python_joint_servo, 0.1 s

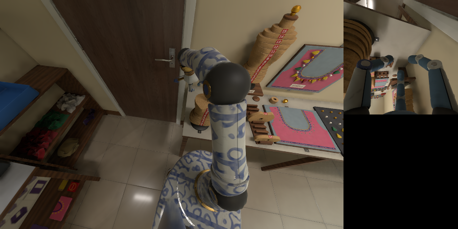R joints -38 32 -7 85 -23 55 47, 577 221 216, 34 -23 -91, 94 0 35, 38, tips 0 -27 146, 23 14 146, -23 14 146. Torso joints 492. Base. Camera 5 174 743, 50 18 -84, 33 -94 0
arm.servo_j([-0.655, 0.560, -0.116, 1.484, -0.403, 0.966, 0.812])
arm.gripper.move(0.038)
arm.move_thumb(0.000, -0.027, 0.146)
arm.move_index(0.023, 0.014, 0.146)
arm.move_middle(-0.023, 0.014, 0.146)
torso.move(0.492)
base.move(0.000, 0.000, 0.000)

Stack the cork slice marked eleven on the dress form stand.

arm.servo_j([-0.529, 0.613, -0.035, 1.415, -0.292, 0.980, 0.605])
arm.move_thumb(0.000, -0.028, 0.146)
arm.move_middle(-0.023, 0.013, 0.147)
